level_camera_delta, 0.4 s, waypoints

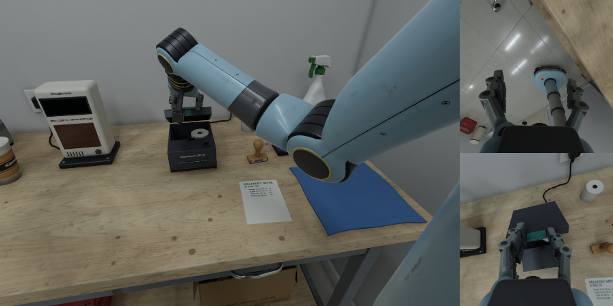R -120 256 634, -10 74 67, 99 11 3, 40. L -582 201 31, 0 100 0, 58 0 81, 104. Camera 428, 0 55 83, 100 0 0

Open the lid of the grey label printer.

R484459576481500497496 L500500500500500500500
